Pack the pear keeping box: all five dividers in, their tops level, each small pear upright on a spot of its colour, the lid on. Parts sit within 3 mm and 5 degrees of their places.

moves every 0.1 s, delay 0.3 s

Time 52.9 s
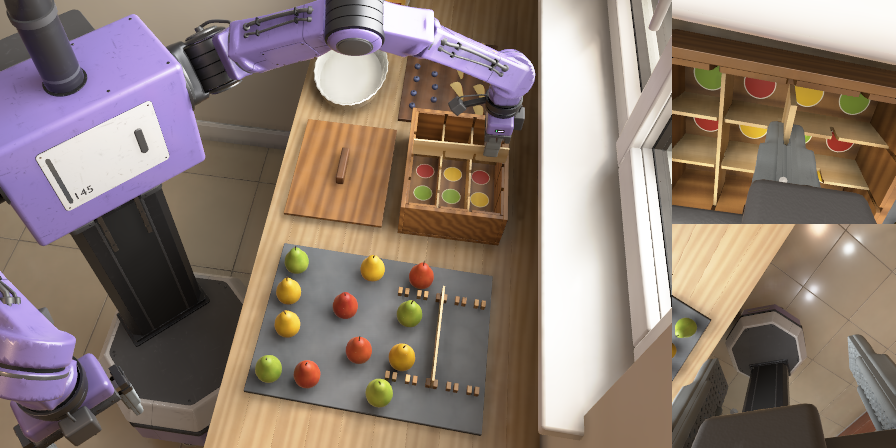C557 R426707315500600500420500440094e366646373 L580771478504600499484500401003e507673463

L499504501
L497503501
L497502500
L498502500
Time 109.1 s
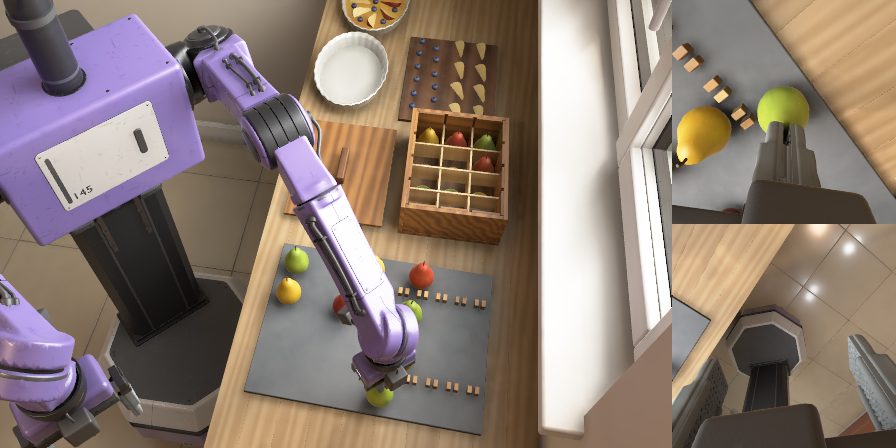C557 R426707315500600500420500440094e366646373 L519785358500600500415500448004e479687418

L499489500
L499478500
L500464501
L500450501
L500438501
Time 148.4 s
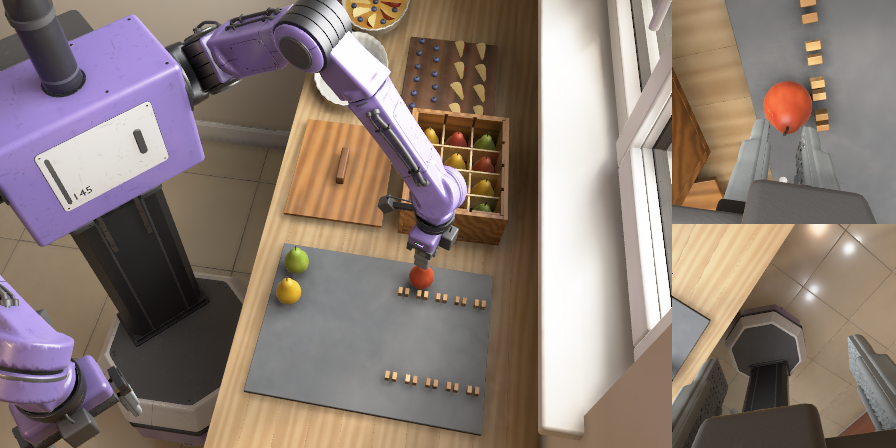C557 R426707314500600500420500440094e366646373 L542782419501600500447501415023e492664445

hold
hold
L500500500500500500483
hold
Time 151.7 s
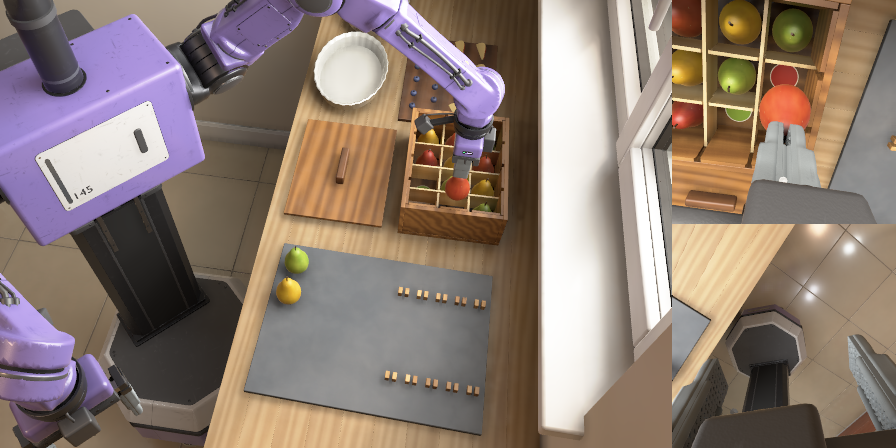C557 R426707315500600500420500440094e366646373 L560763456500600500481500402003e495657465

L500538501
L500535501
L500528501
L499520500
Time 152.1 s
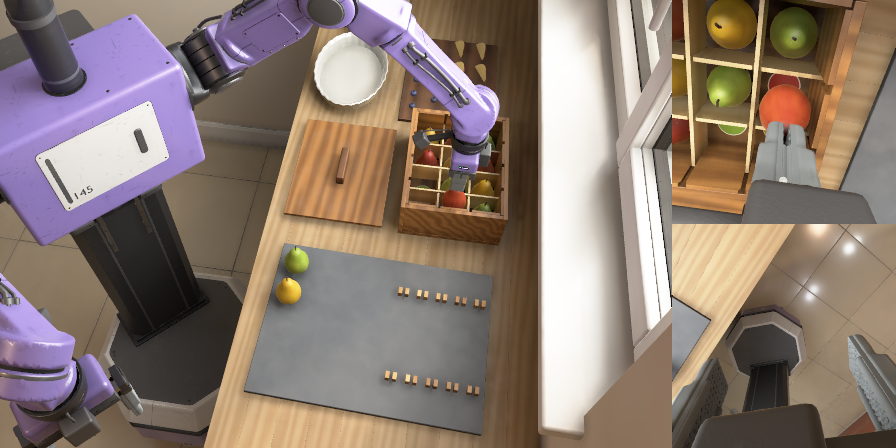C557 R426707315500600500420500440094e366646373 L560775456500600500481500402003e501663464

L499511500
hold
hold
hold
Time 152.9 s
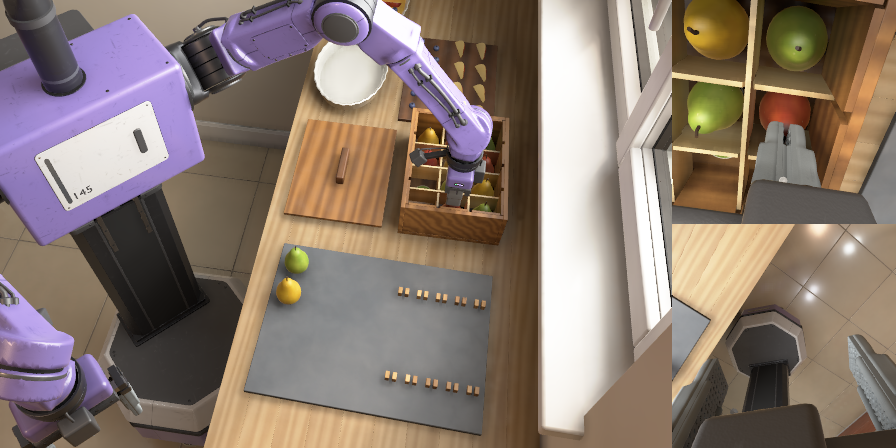C557 R426707315500600500420500440094e366646373 L560785457500600500481500402003e504668464

hold
L500498500
L500486500e494492498
L500473500e489485499
L500464500e485480500
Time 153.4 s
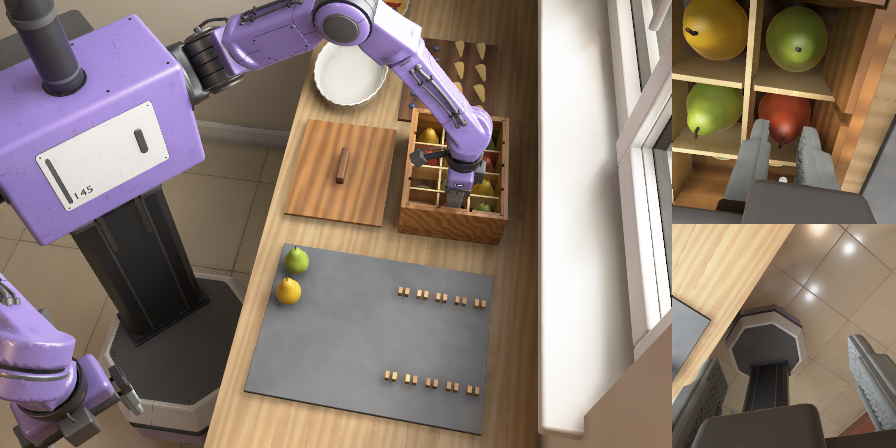C557 R426707315500600500420500440094e366646373 L560785457500600500481500402023e504668464

L499465500
L499475500
L500487500
hold
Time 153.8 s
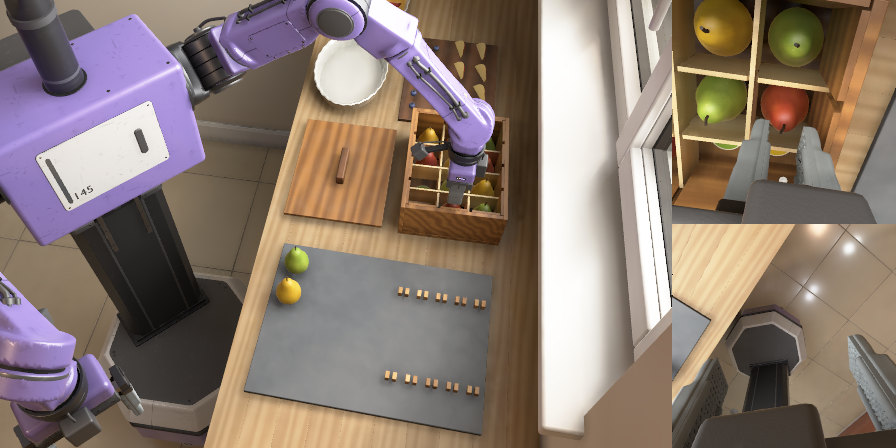C557 R426707315500600500420500440094e366646373 L560777456500600500481500402023e500662463

hold
hold
hold
B500500505
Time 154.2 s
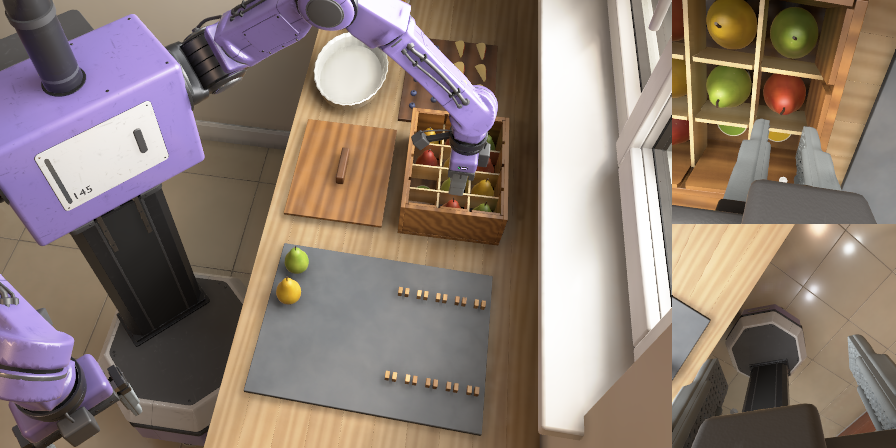C557 R426707315500600500420500440094e366646373 L560772456500600500481500402023e498661464

B500500519
R501500501 L500500501 B500500538
L501501503 B500500553
R503499503 B501500558
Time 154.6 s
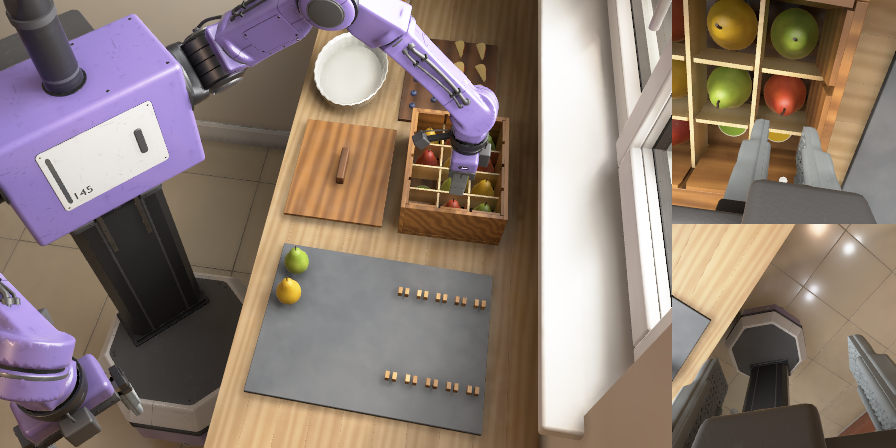C557 R427707315500600500420500440094e366646373 L560772457500600500481500402023e498661464

B501500552
B501500540
B500500521
L498498497 B494500505
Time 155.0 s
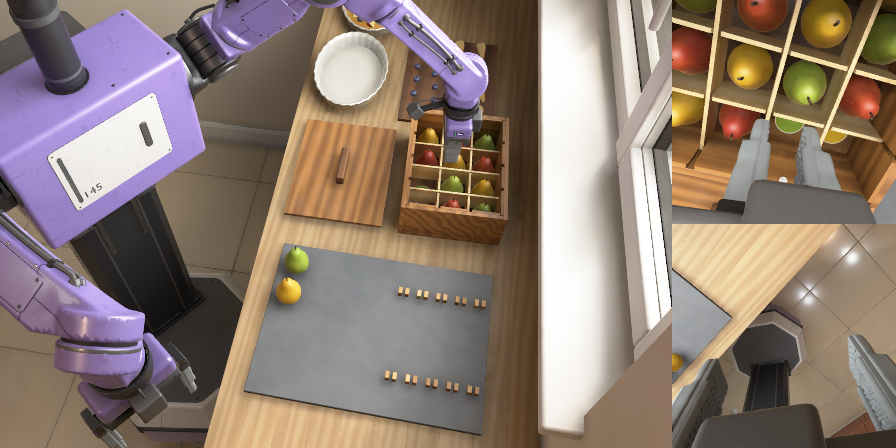C557 R449707324500600500430500428094e381646371 L558772485500600500497500400023e495661484

R497501497 L499498497 B482500498
R497499501 B471500494
B469501489
B478501488
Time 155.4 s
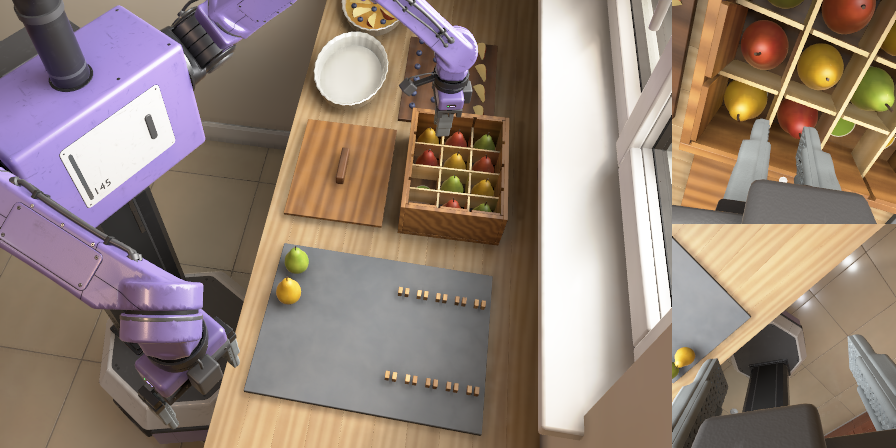C557 R457707328500600500435500424094e385646371 L555772496500600500503500400023e493660490

hold
hold
L506504493
hold
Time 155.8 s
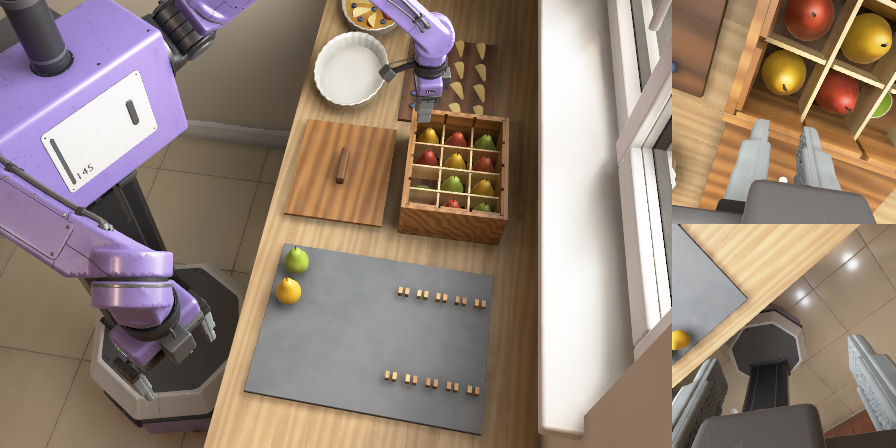C557 R446706337500600499435500424094e376646379 L545772505501600500503500400023e484660497

hold
hold
hold
hold
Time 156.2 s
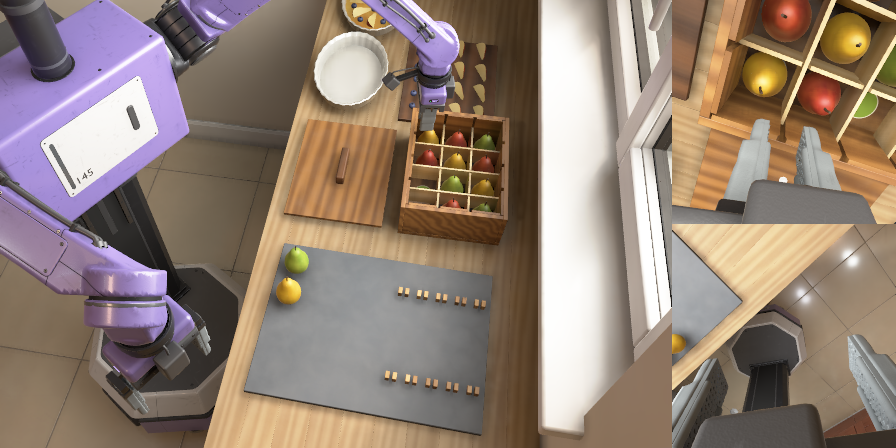C557 R447708333499600500434500425094e375646379 L548773501500600501502501400023e485661495

hold
L501501499
hold
hold
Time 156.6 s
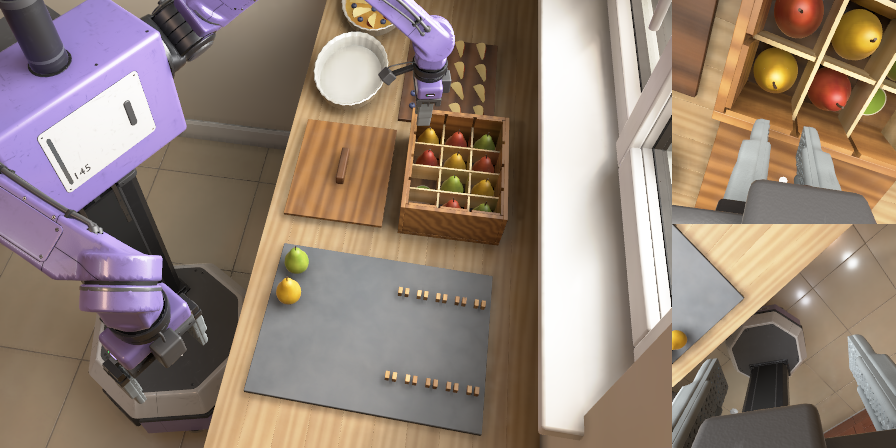C557 R446707335500600500434500424094e375646379 L546772502500600500502500400023e485660496

hold
L492500489500503500500 B500500500
L483500477500507500500
L469500459500513500500
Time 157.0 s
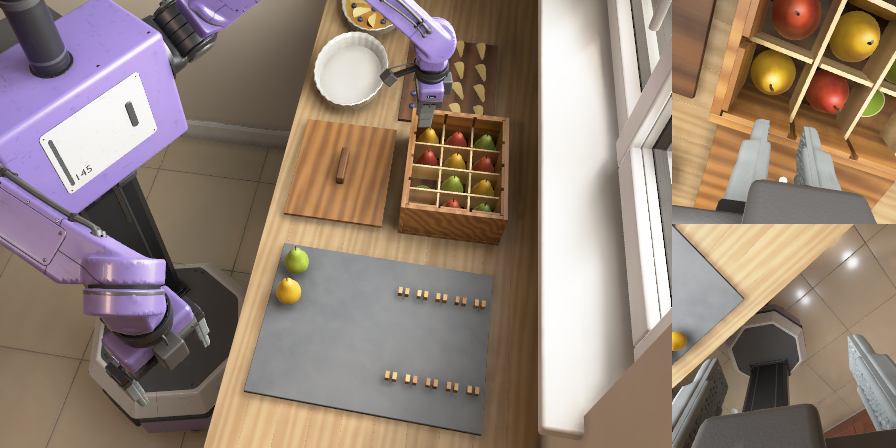C557 R446707335500600500434500424094e375646379 L547772502500600500502500400023e485661496

L457499446500518500500
L449499436500522500500
L446499432500524500500
L445499430500525501500
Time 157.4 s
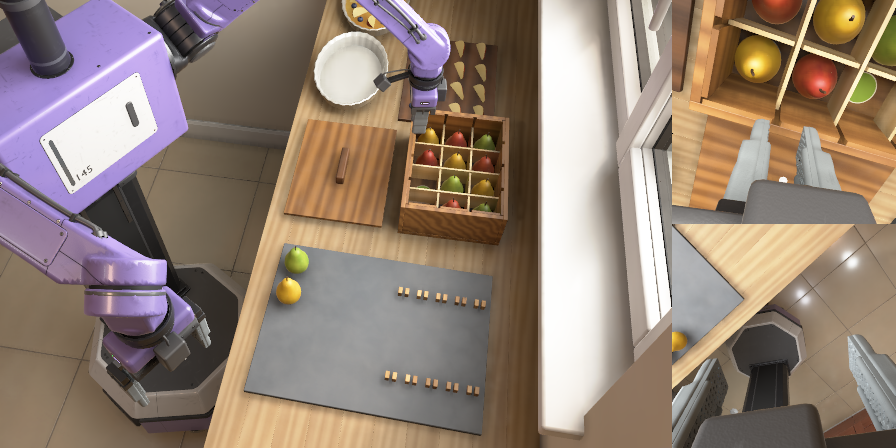C557 R447707335500600500434500424094e375646379 L542772496500600500496500400023e482658493

L445500430500525501500
L444500430499525501500
L444500430499525500500
L444499430499525500500
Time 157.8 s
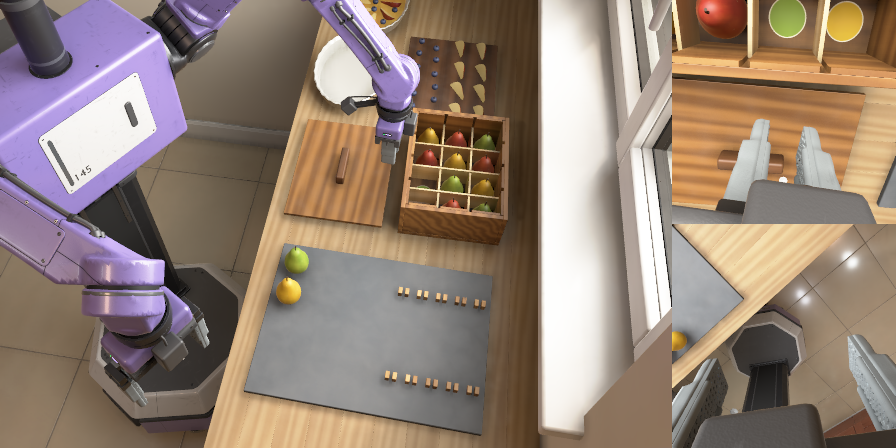C557 R446707335500600500434500424094e375646379 L525772474501600500470501405023e473652484

L444500429500526501500
L444500429500526501500
L445501429500527501500
L446503432499525501500
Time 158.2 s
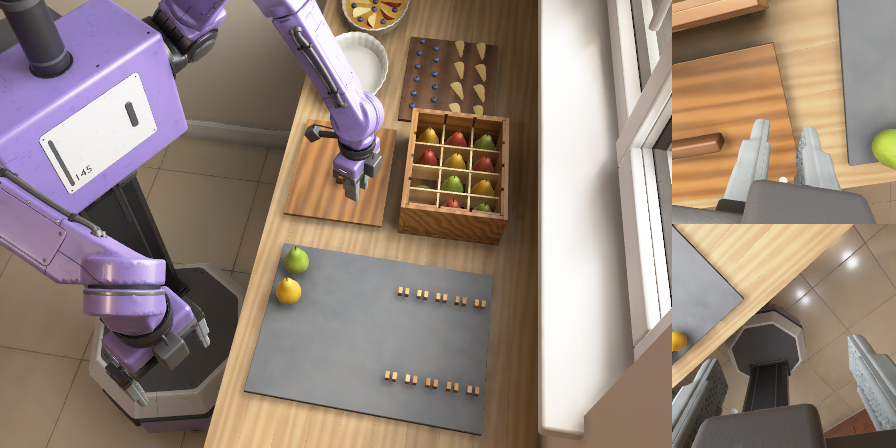C557 R446707335500600500434500424094e375646379 L505772448501600500441501419023e461649471

L449507435499523501500
L456516444499519501500
L464524454499515501500e501521474
L477529470e512522480
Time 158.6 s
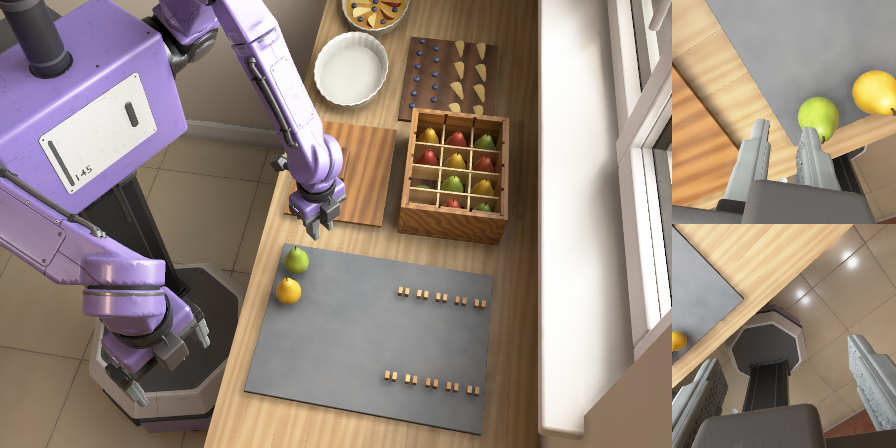C557 R446707335500600500434500424094e375646379 L489772428501600501422501438023e454650463

L488529483e515520485
L496520493
L499511498
hold
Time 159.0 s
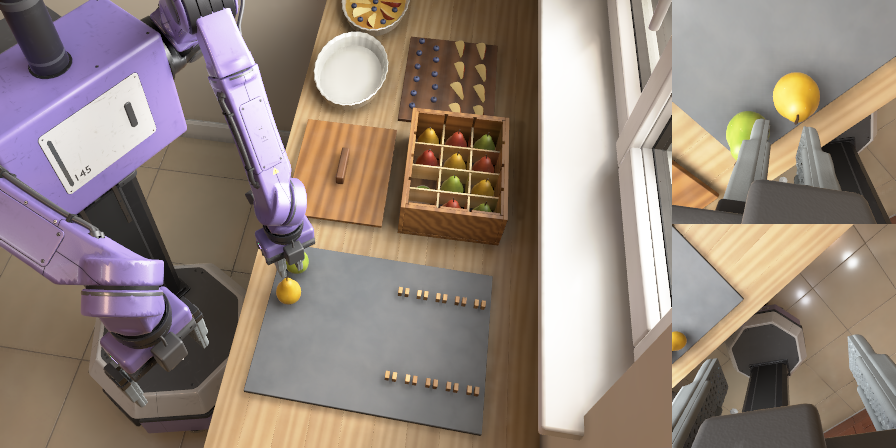C557 R446707334500600500434500424094e375646379 L476780411500600501411501454023e454657453

L500500500
hold
hold
L500500500500500500486
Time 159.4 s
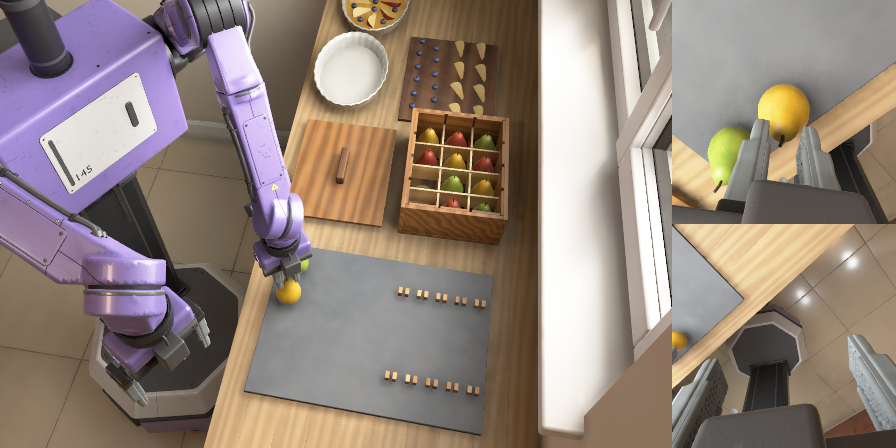C557 R446707335500600500434500424094e375646379 L475784410500600500411500454023e455659452

hold
hold
hold
hold
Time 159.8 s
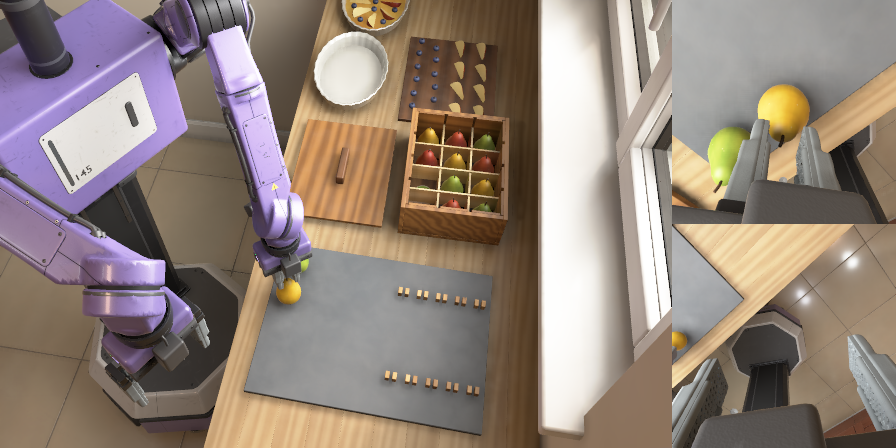C557 R446707335500600500434500424094e375646379 L475784410500600500411500454009e455659452

hold
L500500500500500500497
hold
hold
hold
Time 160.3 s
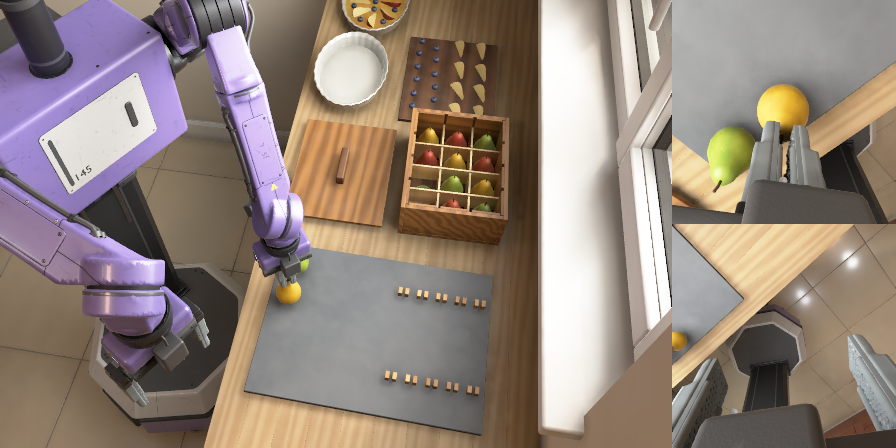C557 R446707335500600500434500424094e375646379 L475784410500600500411500454003e455659452

L500496500
L500489500
L500476501
L500461501
L500446501
L500436501
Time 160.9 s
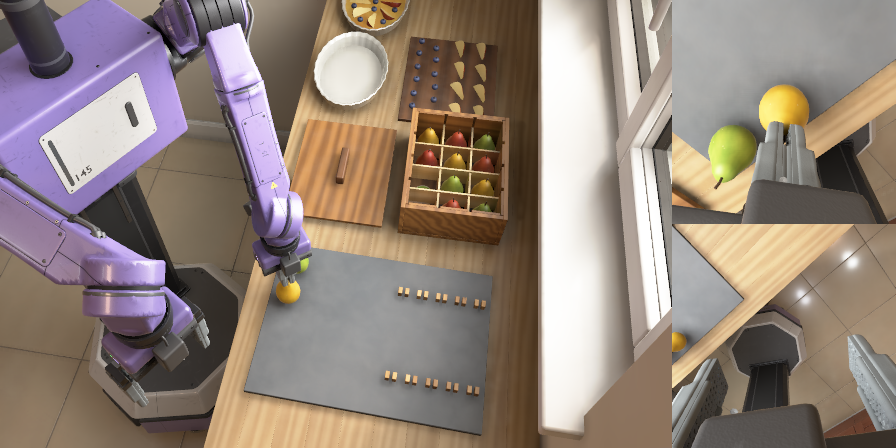C557 R446707335500600500434500424094e375646379 L475781410500600500411500454004e454657453

L510437507500498500500
L526450519500493500500
L546467532500486500500
L560484542500481500500
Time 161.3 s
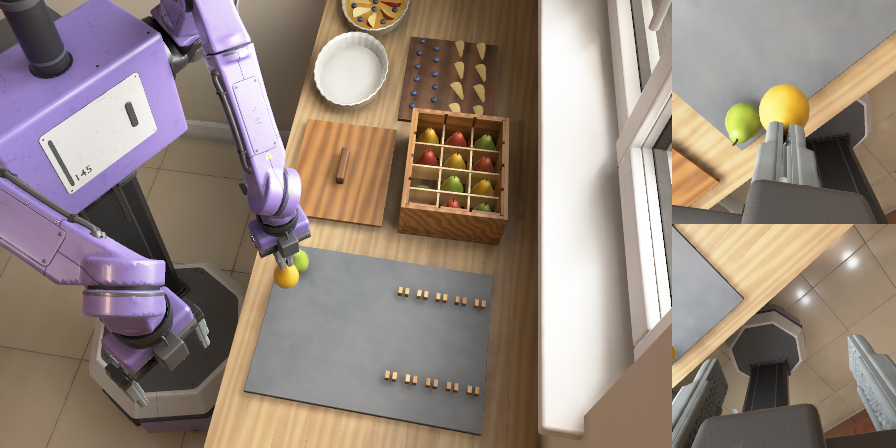C557 R446707335500600500434500424094e375646379 L475765410500600500411500454004e451650460

L569494548500478500500
L572499550500477500500
L573501552501477500500
L573502552501477500500
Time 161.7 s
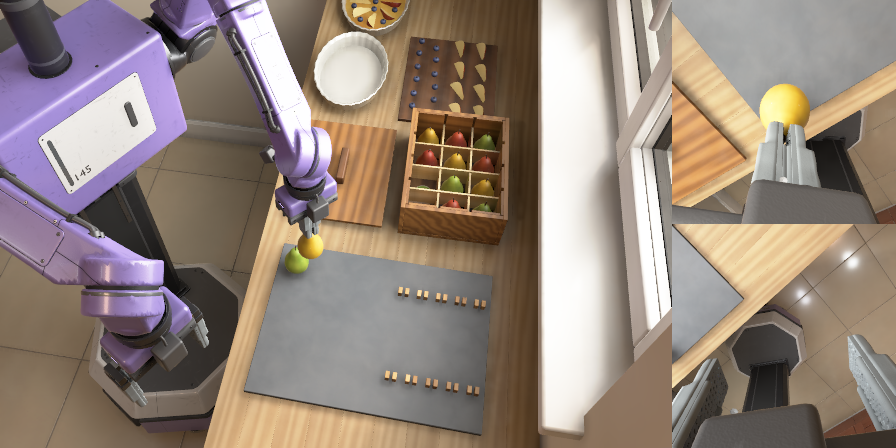C557 R446707335500600500434500424094e375646379 L490754420500600499419500441003e452644472

L572503551501475500500
L570504549501473499500
L566506547500474499500
L562510544500480499500
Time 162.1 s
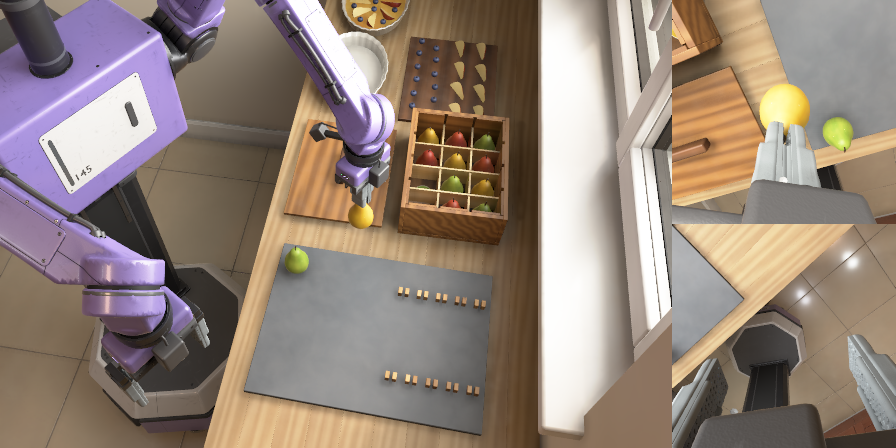C557 R446707335500600500434500424094e375646379 L517754439499600499441499419003e465647479

L553512538500487499500
L541513529501492499500
L527510519501495499500
hold
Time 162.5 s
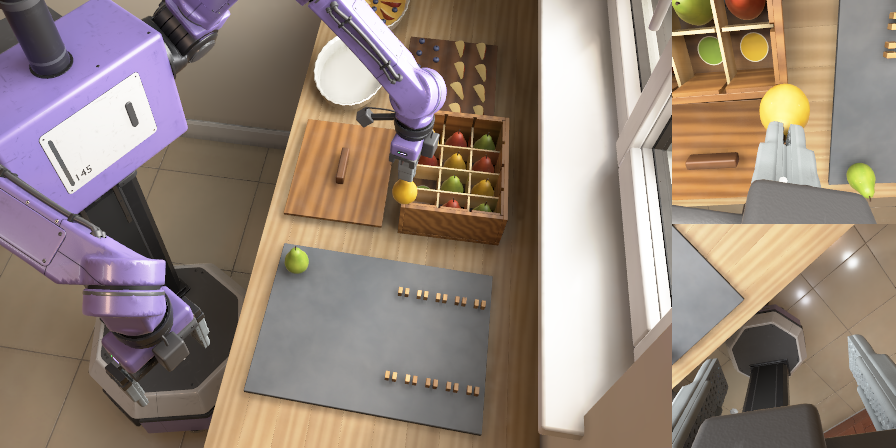C557 R446707335500600500434500424094e375646379 L536756452499600499461499408003e473652482

hold
hold
hold
L500500500
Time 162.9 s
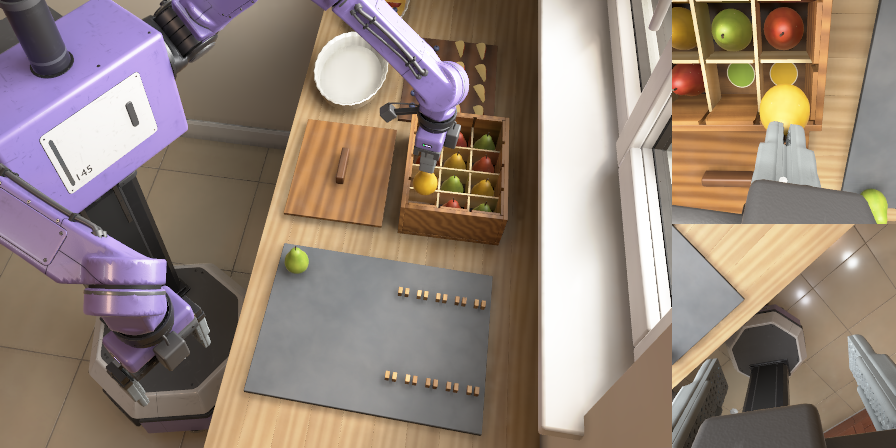C557 R446707335500600500434500424094e375646379 L544760459500600500466500406003e480657484

L500501500
L500508500500499500500
L500515501
L500524501
L501530500
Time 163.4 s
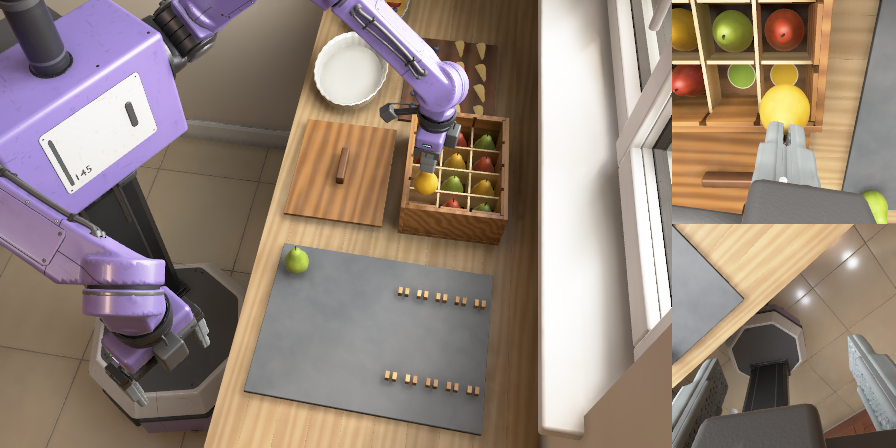C557 R446707335500600500434500424094e375646379 L544760459500600500466500406003e480658483

L500537500
L500540500
L500539500
L500535500
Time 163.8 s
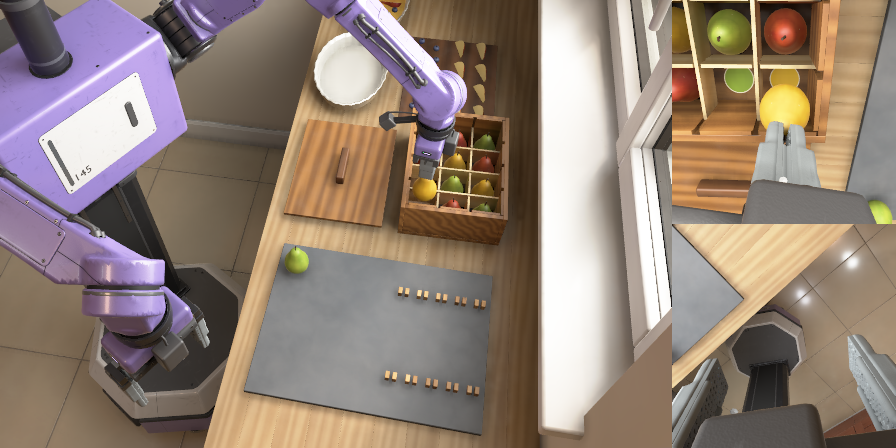C557 R446707335500600500434500424094e375646379 L545768459500600500467500405003e483662482

L500527500
L499520500
L499511500
hold
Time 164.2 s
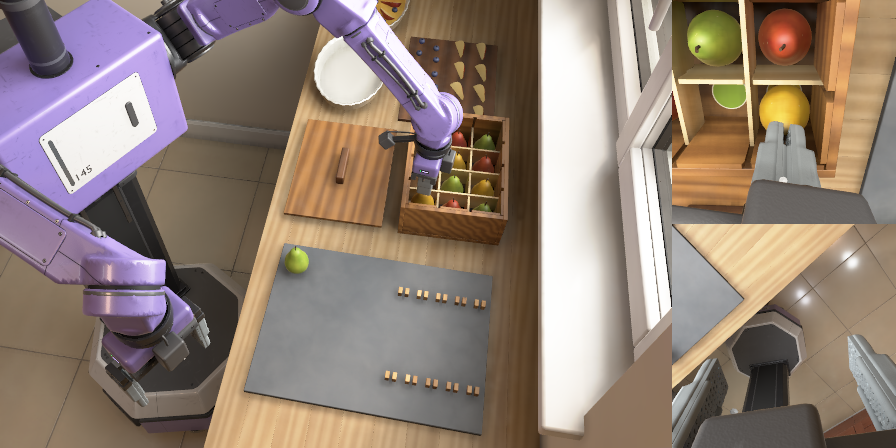C557 R446707335500600500434500424094e375646379 L545781459500600500467500406003e488669480

hold
hold
hold
L500502501500500501521
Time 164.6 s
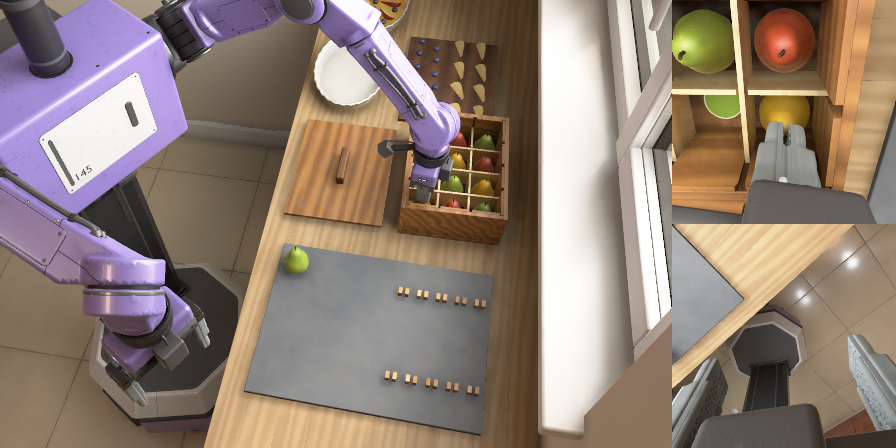C557 R446707335500600500434500424094e375646379 L545784459500600500467500406004e489670479

hold
hold
hold
L500497500
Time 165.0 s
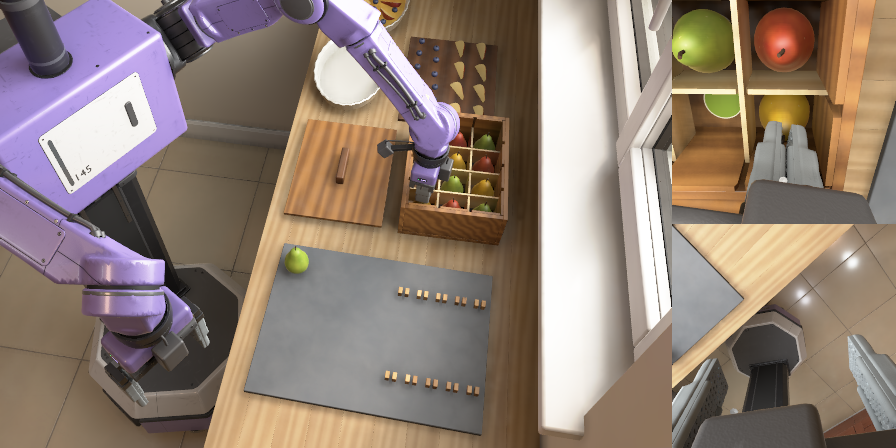C557 R446707335500600500434500424094e375646379 L544785459500600500467500406021e489670479

L500485500
L498472498
L486464493500502499500
L470464486500506500500
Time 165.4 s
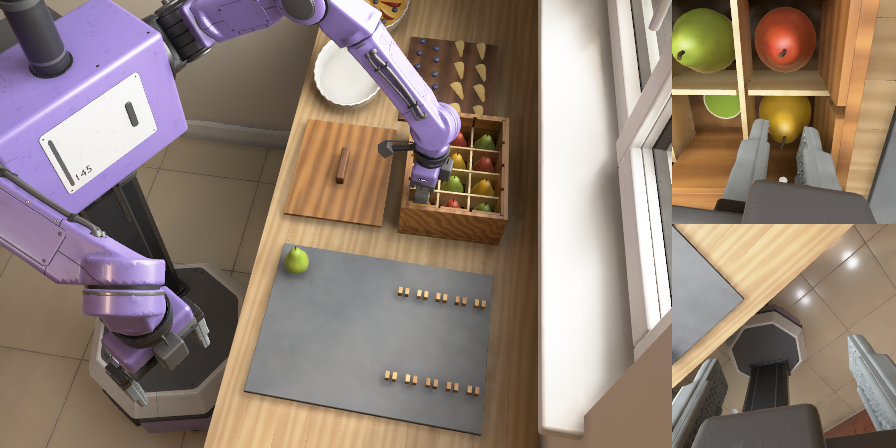C557 R446707335500600500434500424094e375646379 L545784459500600500467500406025e489670480

L451473477500513500500
L435485469500519500500
L426495465500522500500
L422500463500523500500
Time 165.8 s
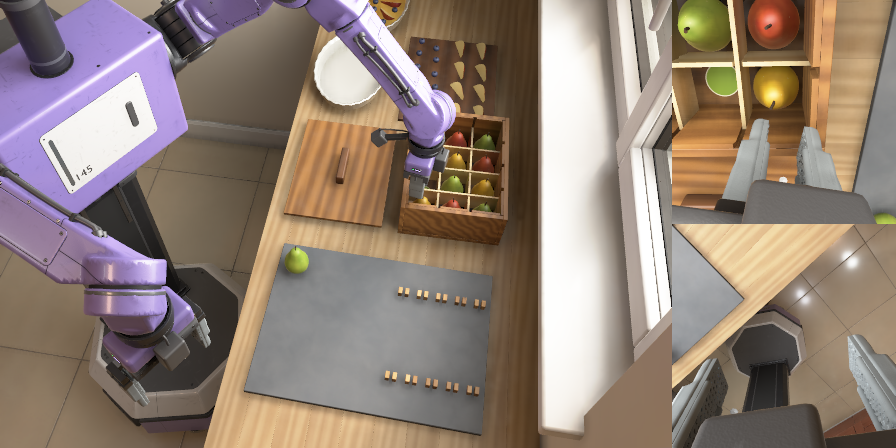C557 R446707335500600500434500424094e375646379 L537773455500600500462500408025e481660480

L421502463500523501500
L420503463500523501500
L421505463500523501500
L423509464500522501500
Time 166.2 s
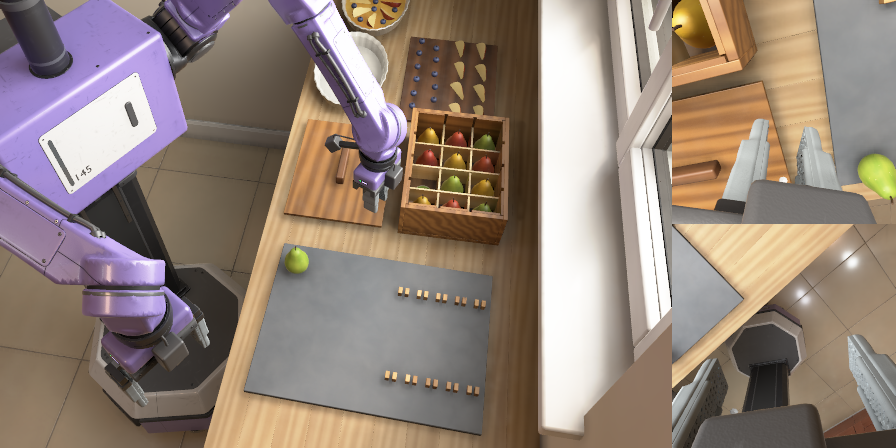C557 R446707335500600500434500424094e375646379 L512772443501600500440500420025e469652475

L434518469500518501500
L448526476500513501500
L467531485500508501500
L483530492
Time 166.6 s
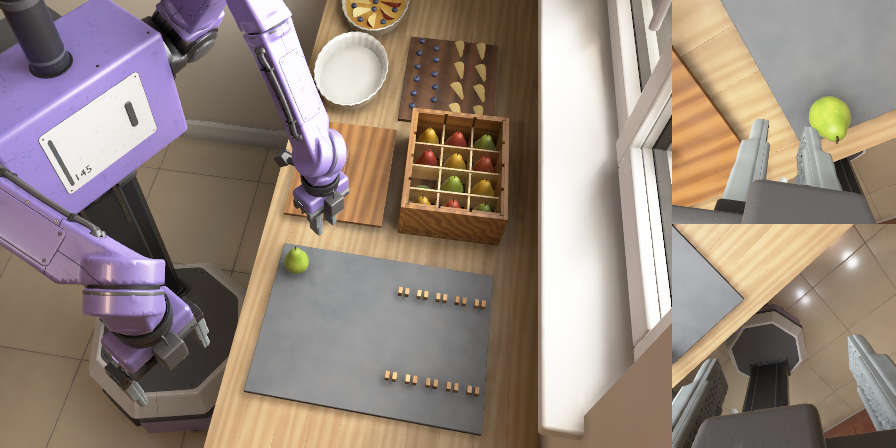C557 R446707335500600500434500424094e375646379 L490773432501600500423501436025e460649470

L494521497
hold
hold
hold
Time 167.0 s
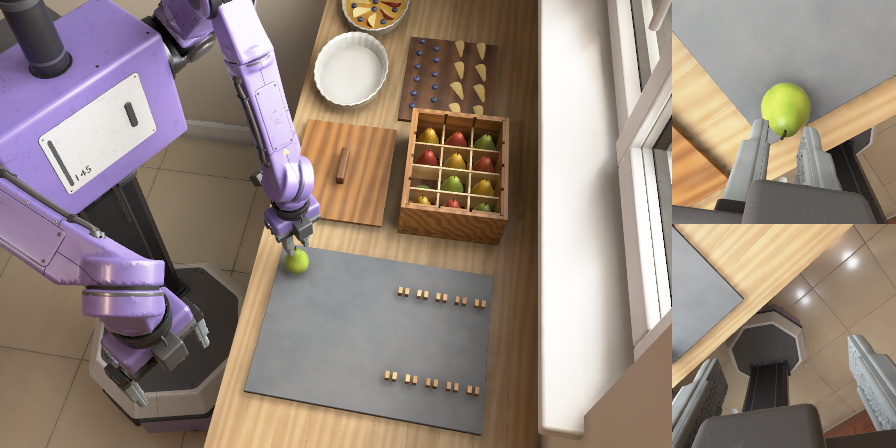C557 R446707335500600500434500424094e375646379 L479784427500600500418500443025e458654459

hold
hold
L500500500500500500485
hold
